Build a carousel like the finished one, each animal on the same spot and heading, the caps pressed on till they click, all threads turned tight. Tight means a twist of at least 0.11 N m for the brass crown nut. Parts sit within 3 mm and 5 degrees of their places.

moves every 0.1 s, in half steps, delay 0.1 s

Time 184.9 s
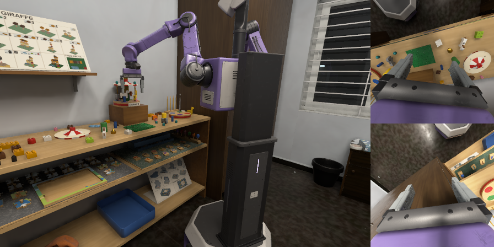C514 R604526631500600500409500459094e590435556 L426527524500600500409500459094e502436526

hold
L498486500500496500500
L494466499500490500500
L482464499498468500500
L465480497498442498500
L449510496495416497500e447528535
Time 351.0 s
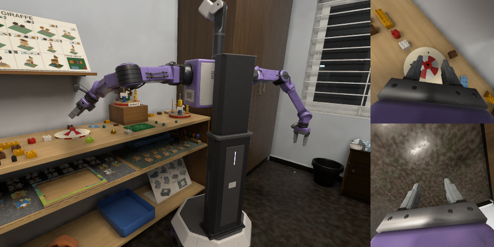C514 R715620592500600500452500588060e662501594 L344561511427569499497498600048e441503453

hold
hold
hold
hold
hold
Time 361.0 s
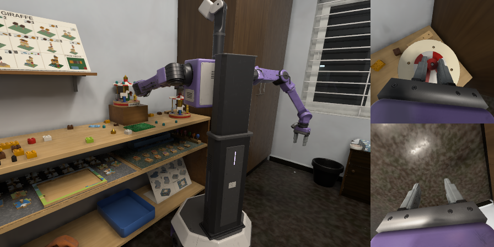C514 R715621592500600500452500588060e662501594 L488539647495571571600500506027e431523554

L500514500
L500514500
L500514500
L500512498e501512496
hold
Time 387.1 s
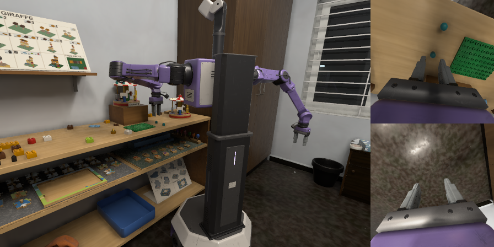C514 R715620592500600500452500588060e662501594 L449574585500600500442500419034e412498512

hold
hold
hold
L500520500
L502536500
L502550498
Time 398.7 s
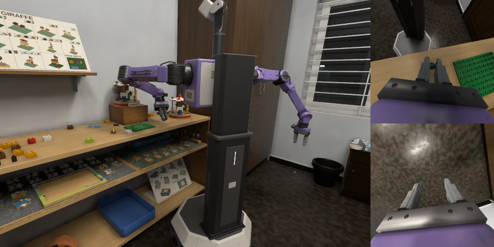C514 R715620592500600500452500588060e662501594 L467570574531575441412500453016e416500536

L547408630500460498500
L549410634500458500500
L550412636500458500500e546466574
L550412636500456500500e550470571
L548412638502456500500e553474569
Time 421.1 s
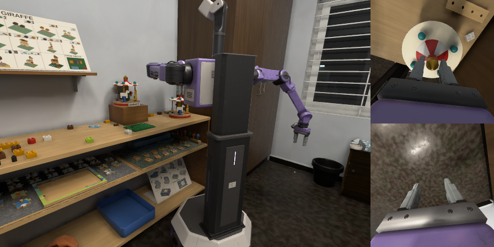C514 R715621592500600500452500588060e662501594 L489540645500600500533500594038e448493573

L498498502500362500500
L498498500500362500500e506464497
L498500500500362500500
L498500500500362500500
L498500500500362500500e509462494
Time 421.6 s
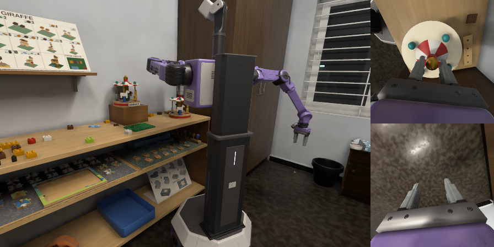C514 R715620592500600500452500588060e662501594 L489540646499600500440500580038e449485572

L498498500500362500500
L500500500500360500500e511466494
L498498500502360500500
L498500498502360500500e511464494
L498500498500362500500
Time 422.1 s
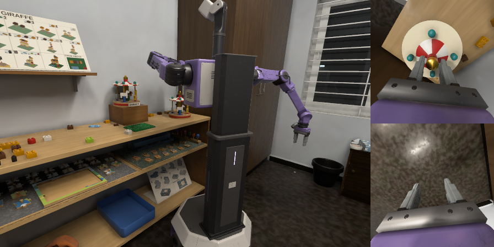C514 R715620592500600500452500588060e662501594 L488540646499600500400499495038e451477571

L500500498500362500500
L500498500500372500500e519468495
L500494500500410500500
L500494498500452500500
L500496498500482500500
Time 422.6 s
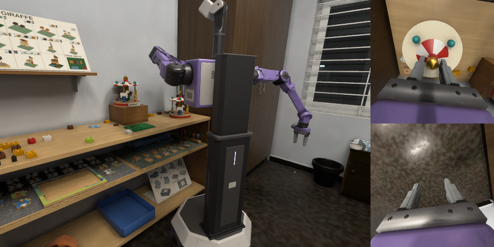C514 R715621592500600500452500588060e662501594 L488539646499600500432499427038e455471570

hold
hold
L502498500500500500462
hold
hold
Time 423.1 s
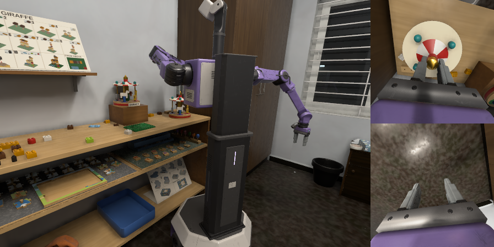C514 R715621592500600500452500588060e662501594 L489539646499600500434499425028e455471570

hold
L500498500502510500500
L500500500500548498500
L500500500500592498500
L500500498500622498500e478534503
L500502498500636500500
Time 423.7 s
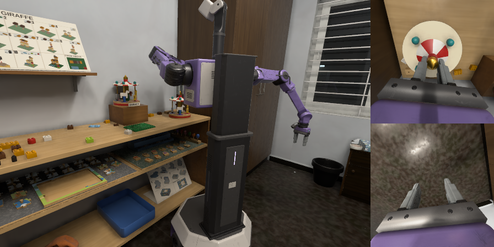C514 R715620592500600500452500588060e662501594 L489539646500600500420499441028e454472570

L500502498500638500500e477544506
L500502498500640500500
L500502498500640498500e483544509
L500504500500640498500
L500504500498640500500e489548506
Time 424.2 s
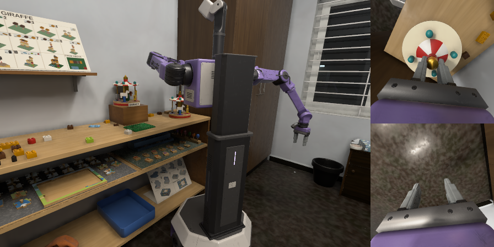C514 R715620592500600500452500588060e662501594 L489539646500600500409499542028e449481571

L500504500498640500500
L500504500498640500500
L500506500500640500500e493544505
L500506500500640500500
L500506500498640500500e496544503
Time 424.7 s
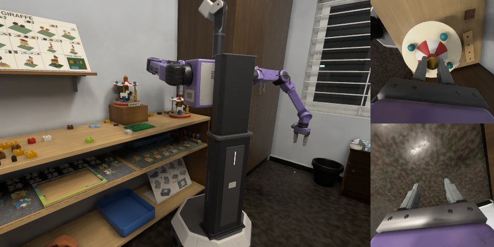C514 R715620592500600500452500588060e662501594 L489539646499600500485499599028e448490572

L500506500498640500500
L500506500498640500500e501546504
L500506500498640500500
L500506500498640500500e505546505
L500506500498640500500
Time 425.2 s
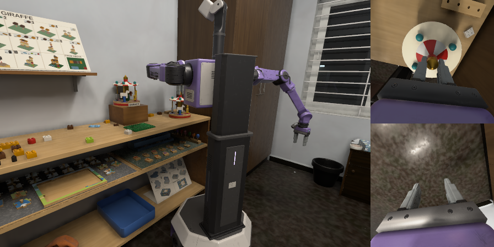C514 R715620592500600500452500588060e662501594 L489539646500600501574500567028e448498573

L500506500498640500500e511544506
L500506500498640500500
L500506500498640500500e515544506
L500506500500640500500
L500506500500640500500e517544505
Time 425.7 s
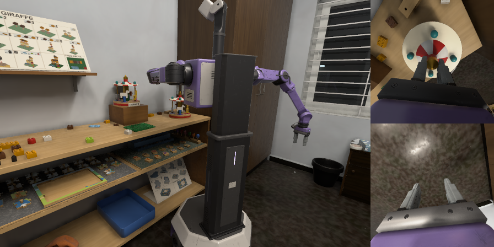C514 R715621592500600500452500588060e662501594 L489539646500600500597500475028e450506574

L500506500500640500500
L500506500500630500500e519540503
L500506500500592500500
hold
hold
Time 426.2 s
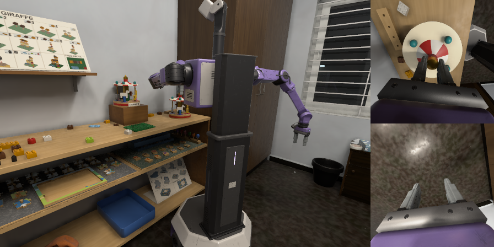C514 R715621592500600500452500588060e662501594 L489539646500600500545500411028e453512575

L500506500500506500500
hold
hold
L498500500
hold
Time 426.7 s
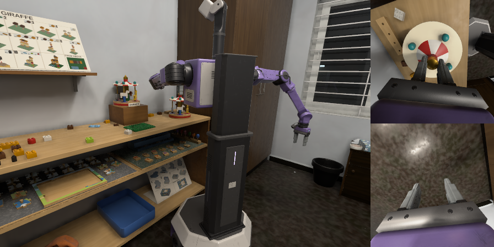C514 R715621592500600500452500588060e662501594 L489539646500600500540500408028e453512575

hold
hold
hold
L498500500500500500500
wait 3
L498500500500500500510
hold
L500500500
hold
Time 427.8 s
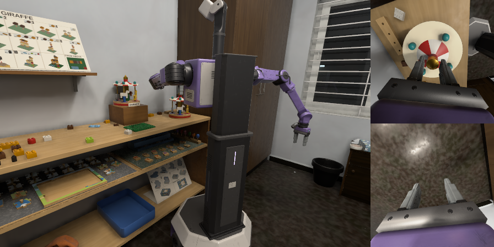C514 R715620592500600500452500588060e662501594 L488539646500600500540500408038e453512575

L502500500500486500500
L502502498500446502500
L500504498500404502500e485478494
L500504498500376500500
L500502500500364500500e488468498
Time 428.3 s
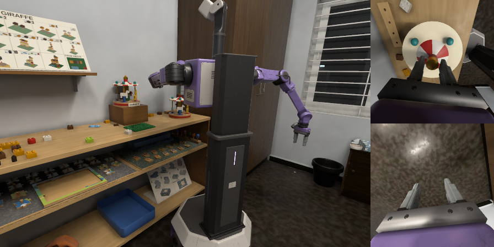C514 R715620592500600500452500588060e662501594 L489540646500600500574500432038e451509575

L498500500500362500500
L500500500500360500500e487466494
L500500500502360500500
L500500500502360500500
L500500500500360500500e491460493
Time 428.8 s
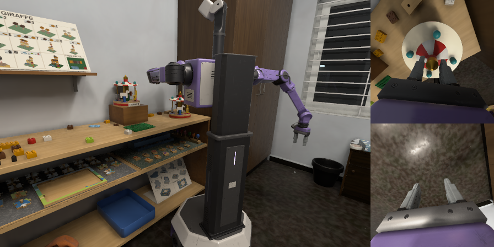C514 R715620592500600500452500588060e662501594 L489540646500600500597500524038e448501574

L500500500500360500500
L498500500500360500500e497468496
L498498500500360500500
L498498498500360500500
L498498498500360500500e499460494
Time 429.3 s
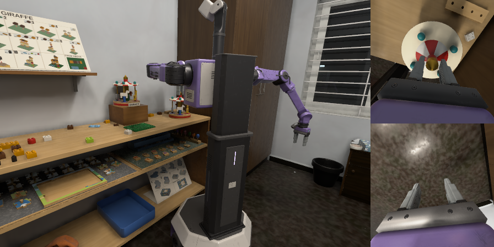C514 R715621592500600500452500588060e662501594 L489540646500600500534500594038e448493573

L500500498500360500500
L500500500500360500500e503466495
L500500500500360500500
L500500500500360500500e507464495
L500500500500362500500
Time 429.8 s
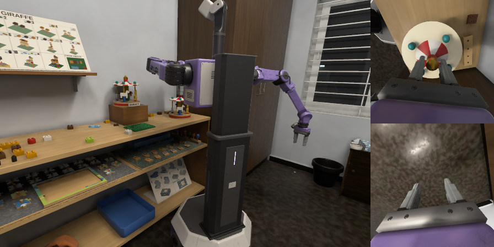C514 R715620592500600500452500588060e662501594 L489540646500600500448500585038e448486572

L500498500500362500500e509464493
L500498500502360500500
L500498500502360500500e513462494
L500500500500360500500
L500500500500360500500e519464495
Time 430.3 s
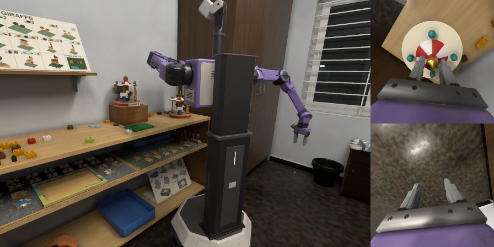C514 R715621592500600500452500588060e662501594 L489540646500600500400500494038e451477571

L498500500500360500500
L500498500500374500500
L498496498500412500500e514476496
L500494500
hold
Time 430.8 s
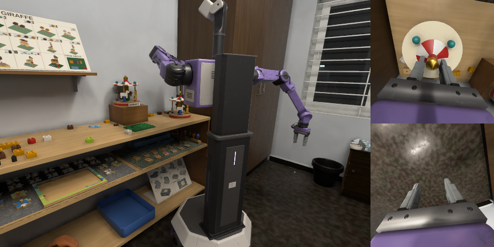C514 R715621592500600500452500588060e662501594 L489539646500600500432499427038e455471570

L498496500
hold
L500498500500500500462
hold
hold
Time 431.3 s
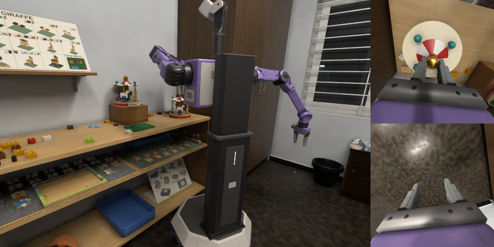C514 R715621592500600500452500588060e662501594 L489539646500600500433499425029e455471570

hold
L500500498500514500500
L500502498500552500500
L500502498500594500500e480528503
L500502498500624500500
L500502498500636500500
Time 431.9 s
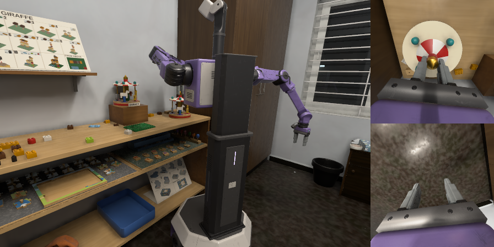C514 R715621592500600500452500588060e662501594 L489539646499600500414499450029e453474570

L500504498500640500500e479542505
L500504498500640500500
L500504498500642498500e481548507
L500504498498642500500
L500506498498642500500e487548506
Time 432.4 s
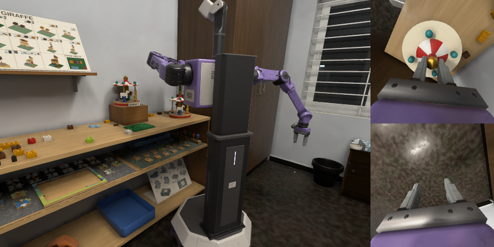C514 R715621592500600500452500588060e662501594 L489539646500600500410500543029e449481571

L500506498498640500500
L500506498498640500500e493546507
L498506498498640500500
L498506498498640500500e495548505
L498506498498642500500
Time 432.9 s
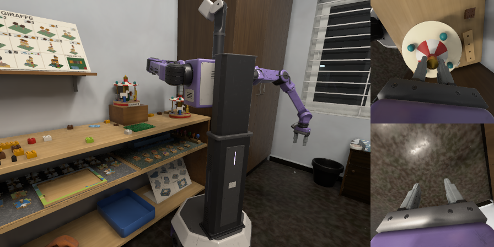C514 R715621592500600500452500588060e662501594 L489539646500600500486500599029e448490572

L498506498498642500500
L498506500498642500500e500544502
L498508500498640500500
L498508500498640500500e505546505
L498508500498640500500e507544503
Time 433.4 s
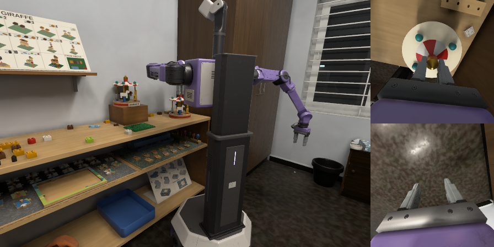C514 R715621592500600500452500588060e662501594 L489539646500600500575500566029e448498573

L498508500498640500500e509548503
L498508500500642500500e509544505
L498508500500642500500e511544504
L500508500500642500500e513542504
L500508500500640500500e515542504
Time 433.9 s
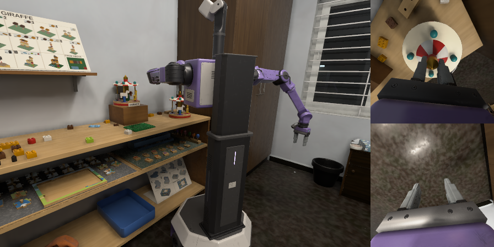C514 R715621592500600500452500588060e662501594 L489539646500600500596500473029e450506574

L500508500500640500500e517542503
L500508500500628500500e519540505
L500508500500588500500
L500506500500548500500
hold
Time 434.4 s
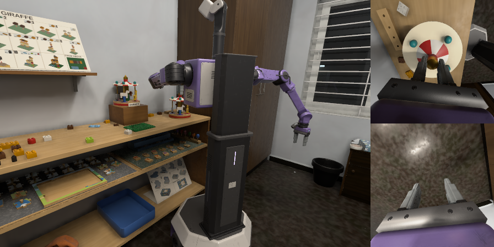C514 R715621592500600500452500588060e662501594 L489539646500600500547500412029e452511575

hold
hold
L500500500
hold
hold
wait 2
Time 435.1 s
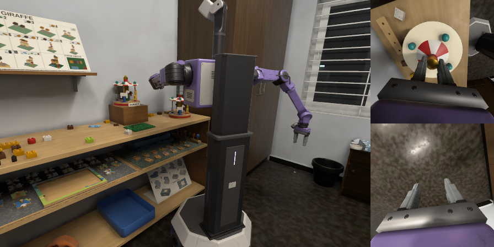C514 R715620592500600500452500588060e662501594 L489539646500600500540500408029e453512575

L500500500500500500510
L500500500500500500509
hold
hold
L500502500500476500500
L500504500500434500500
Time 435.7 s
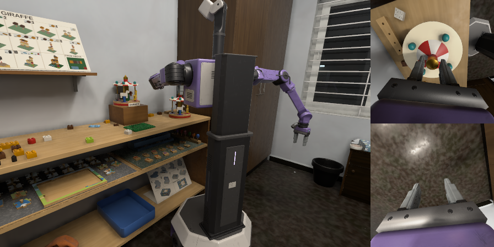C514 R715620592500600500452500588060e662501594 L489539646500600500540500409038e453512575

L498506498500394500500e486474498
L498504498500370500500
L498502498500362500500e485466496
L500500500500360500500
L500500500500360500500e489466496
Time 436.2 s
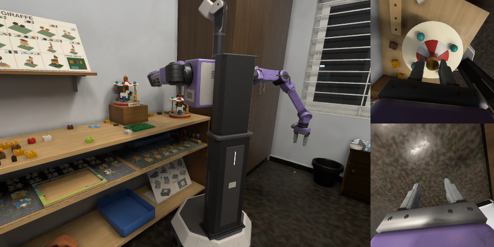C514 R715620592500600500452500588060e662501594 L489540645500600500592500462038e449505574

L500500500500360500500
L500500500500360500500e491466493
L500498500502362500500
L500498500502362500500e493464495
L500498500500360500500
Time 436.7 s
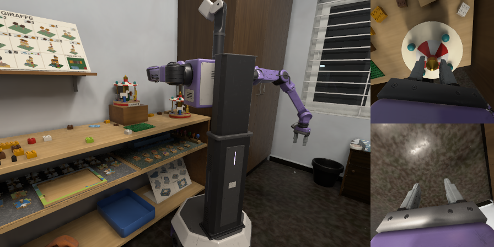C514 R715621592500600500452500588060e662501594 L489540646500600500583500556038e448497573

L498500500500360500500e499462496
L498500500500360500500
L498500500500360500500e501464496
L500498498500360500500
L500500498500360500500e503466495
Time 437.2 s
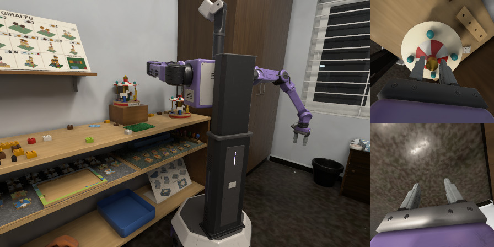C514 R715621592500600500452500588060e662501594 L489540646500600500509500600038e448491573

L500500498500360500500
L500500500500360500500e507464495
L500500500500360500500
L500498500500360500500e511462494
L498498500500360500500
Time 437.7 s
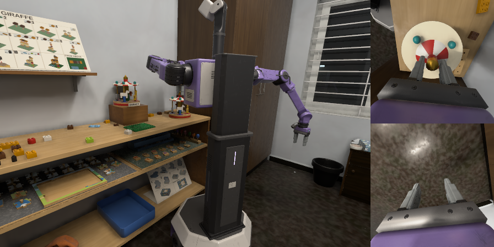C514 R715620592500600500452500588060e662501594 L489540646500600500416500554038e450481572

L500498500502360500500e513464494
L500500500502360500500
L500500500500360500500
L498500500500360500500e521462495
L498498500500384500500
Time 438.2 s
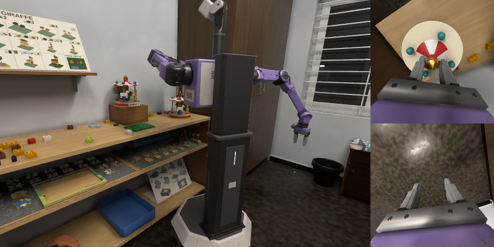C514 R715620592500600500452500588060e662501594 L489540646500600500405500469038e452475571

L498494500500426500500
hold
hold
L500498498
hold
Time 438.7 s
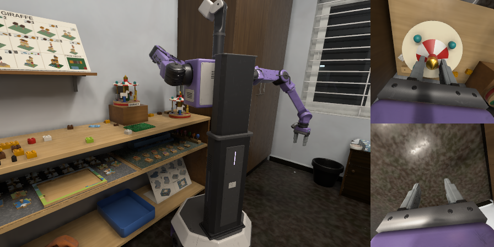C514 R715620592500600500452500588060e662501594 L489540646500600500433500425038e455470570

L500500500500500500462
L500500500
hold
hold
L500500500500524500500
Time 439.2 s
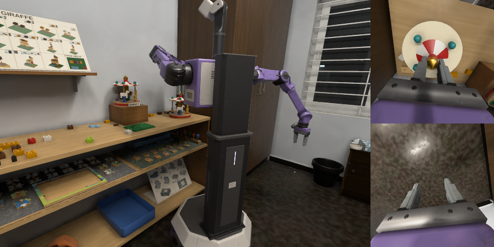C514 R715621592500600500452500588060e662501594 L489539646500600500434500425029e455470570

L500500500500566500500e484522501
L500502500500606500500
L500502500500628500500
L500502500500636498500e479540505
L500502500500640498500
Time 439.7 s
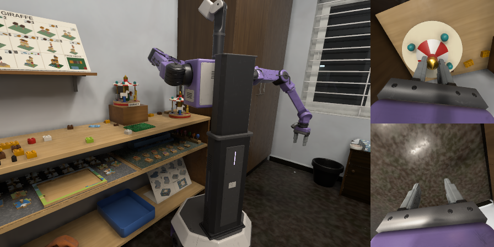C514 R715620592500600500452500588060e662501594 L489539646499600500402499482029e452475571

L500504500500640500500e481546507
L500504500500640500500
L500504500500640500500e485546504
L500504500500640500500
L500506500500640500500e491546507
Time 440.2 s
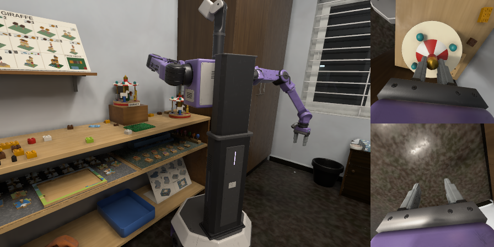C514 R715621592500600500452500588060e662501594 L489540646500600500431499572028e449484572

L500506500498640500500
L500506500498640500500e495546505
L500506500498640500500
L500506500498640500500e496548503
L500506500498640498500
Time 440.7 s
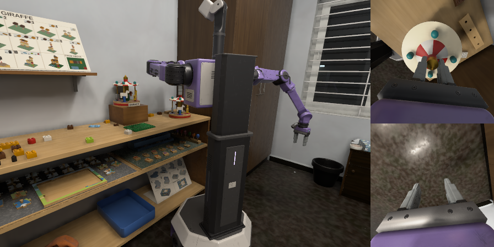C514 R715620592500600500452500588060e662501594 L489540646499600500522500598028e448492573

L500506500498640498500
L500506500498640500500e503544504
L500506498500640500500
L500506498500640500500e505546503
L500506498500640500500
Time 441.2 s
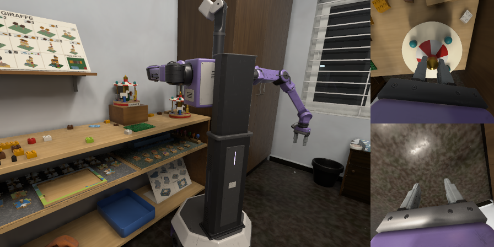C514 R715621592500600500452500588060e662501594 L489540646500600500590500544029e448498573

L500506500498640500500e510542502
L500506500498640500500
L500506500498640500500e514544502
L500506498500640500500
L500506498500640500500e519546505
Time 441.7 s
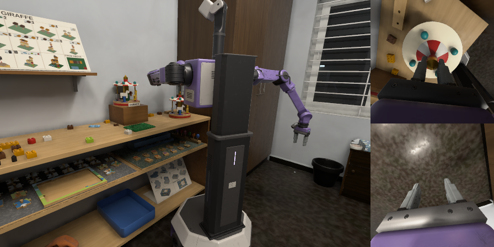C514 R715621592500600500452500588060e662501594 L489540646500600500581500442029e450508574

L500506500500618500500
L500506500500576500500
hold
hold
hold
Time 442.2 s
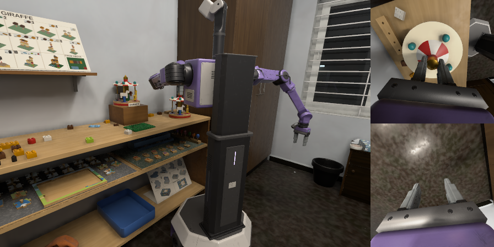C514 R715621592500600500452500588060e662501594 L489540646500600500541500409029e452512575

hold
L498500500
hold
hold
hold
L498500500500500500500
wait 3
L498500500500500500510
hold
L500500500500498500500
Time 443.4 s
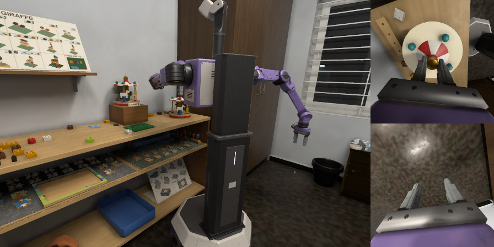C514 R715621592500600500452500588060e662501594 L488540646500600500540500408039e452512575

L502502500500470500500
L502504498500428500500
L500506498500390500500e483474495
L500502498500370500500
L498502500500362500500e487468496
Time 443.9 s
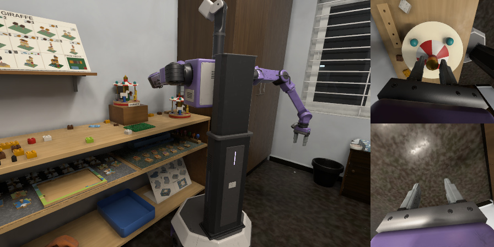C514 R715621592500600500452500588060e662501594 L489540646500600500572500431039e450508574

L500500500500360500500
L500500500500360500500e491468497
L500500500500360500500
L500500500500360500500
L500498500500360500500e493460495
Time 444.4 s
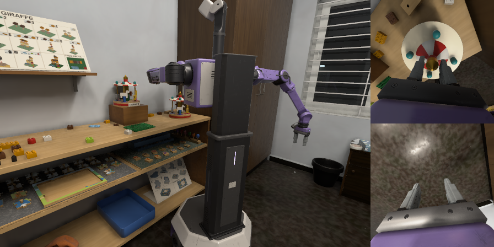C514 R715621592500600500452500588060e662501594 L489541646499600500598501522039e448500574

L498498500502360500500
L500498498502360500500e493466493
L500500498500360500500
L500500500500362500500e501464496
L498498500500360500500
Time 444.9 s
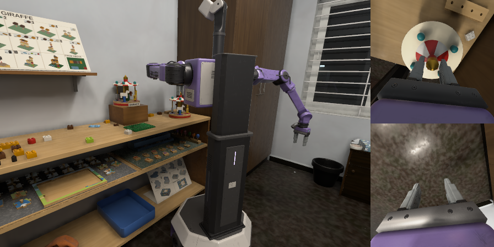C514 R715621592500600500452500588060e662501594 L489541645500600500535500594039e448492573

L498500500500360500500e503464495
L498500500500360500500
L500500500500360500500e505466493
L500498500500360500500
L500498500500360500500e509462494
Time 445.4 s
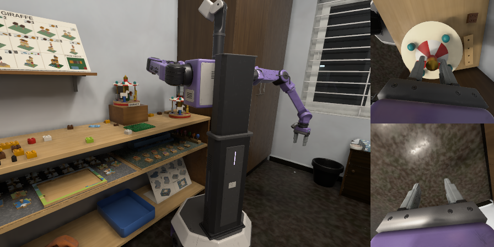C514 R715620592500600500452500588060e662501594 L489541646500600500442500581039e449484572

L500500498500362500500
L500500500502362500500e511462494
L500500500502362500500
L500500500500360500500e517464495
L498498500500360500500
